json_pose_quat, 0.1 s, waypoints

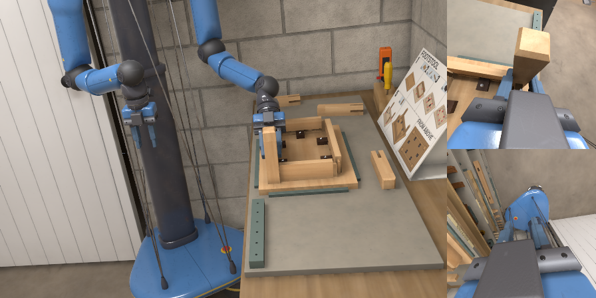R 305 -134 167, 0 0 -100, -50 -87 0, 40. L 538 166 123, 68 -40 -62, -50 -86 0, 35. Base. Camera 1602 -406 753, -83 33 -44, 43 89 -13
{"right": {"position": [0.305, -0.134, 0.167], "rotation": [0.001, -0.966, 0.258, -0.002], "gripper": 0.040}, "left": {"position": [0.538, 0.166, 0.123], "rotation": [0.115, 0.868, -0.235, 0.422], "gripper": 0.035}, "base": [0.000, 0.000, 0.000]}

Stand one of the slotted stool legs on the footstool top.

{"left": {"position": [0.537, 0.167, 0.121], "rotation": [0.119, 0.870, -0.231, 0.418], "gripper": 0.056}, "base": [-0.001, 0.000, 0.000]}
